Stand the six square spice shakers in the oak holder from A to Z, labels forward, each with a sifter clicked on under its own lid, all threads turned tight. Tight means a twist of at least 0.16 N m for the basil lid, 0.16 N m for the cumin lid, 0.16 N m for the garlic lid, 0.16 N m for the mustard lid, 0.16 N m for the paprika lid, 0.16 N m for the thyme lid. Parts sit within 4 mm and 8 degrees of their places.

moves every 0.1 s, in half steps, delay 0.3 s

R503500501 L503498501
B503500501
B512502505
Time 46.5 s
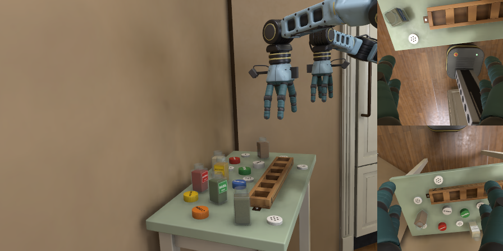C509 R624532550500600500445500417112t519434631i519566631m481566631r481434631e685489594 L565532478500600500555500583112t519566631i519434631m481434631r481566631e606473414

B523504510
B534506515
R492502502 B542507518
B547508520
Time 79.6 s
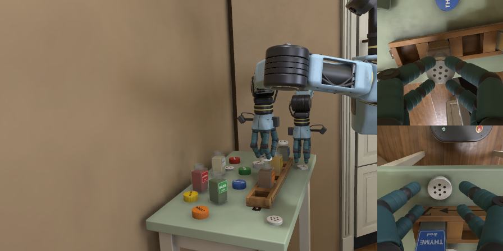C509 R609593563500600500455500411049t518467631i519532631m481532631r481468631e648512622 L558570504500600501559499581010t519513629i519487629m481485629r481516630e554502429

hold
hold
hold
R503500501
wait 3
R502510499t500505500i500495500m500495500r500505500 L501504497
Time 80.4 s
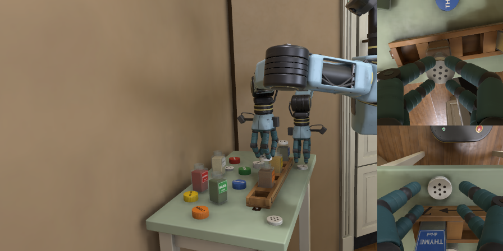C509 R609593563500600500455500411049t518467631i519532631m481532631r481468631e649512622 L558570504500600501559499581010t519513629i519487629m481485629r481516630e554502429

R502520499 L501510497
R502530499t500505500 L501516497
R502534499t500505500i500495500m500495500r500504500 L502518499
R502532499t500505500i500495500m500495500r500504500 L502518499
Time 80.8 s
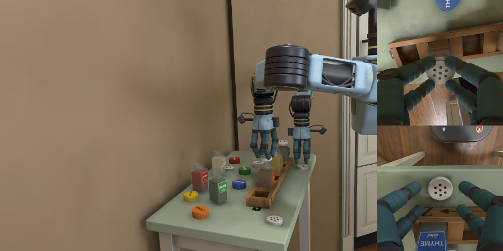C509 R609595563501600500455500410043t518471631i519529631m481529631r481471631e648512622 L558571504500600501559499581010t519513629i519487629m481485629r481516630e554502429

R502524499t500505500m500495500r500504500 L502518499
Rt500505500i500495500m500495500r500504500 L502518499
R502504499t500505500i500496500m500495500r500504500 L502520499
R502502499t500505500i500496500r500504500 L502520499
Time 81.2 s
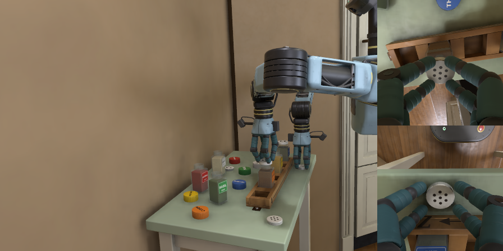C509 R609601563501600500455500411032t518476631i519524631m481524631r481475631e647515622 L558574504500600500559499581010t519513629i519487629m481485629r481516630e554504429

Rt500505500i500496500m500495500r500504500 L502526499
Rt501500500i500496500m500501500r500504500 L502526499
Rt500501500i500499500m500498500r500501500
Rt500507497i500490497m500489496r500509497 L501512497e500498504
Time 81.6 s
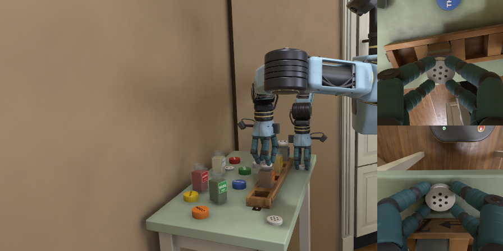C509 R609601563500600500455500410024t518481631i519520631m481521631r481479631e646515622 L558576504500600501559500581010t519513629i519487629m481485629r481516629e554504430

Rt500513495i500482493m500480493r500518493 L501502497
Rt500517493i500477490m500475490r500524490 L501500497
Rt500515494
Rr500521491
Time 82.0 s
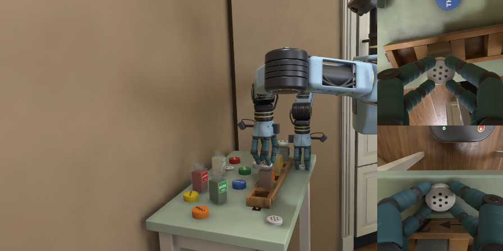C509 R609601563500600500455500410020t519483630i519518630m481520630r481481630e646516622 L558576504500600500559500581010t519513629i519487629m481485629r481516629e554504430

Rt499513495 L502500499
Ri500478490
R502500499 Lt499491496i500517492m500518492r500481491
R502494499 Lt499499499i500507497m500508497r500490496
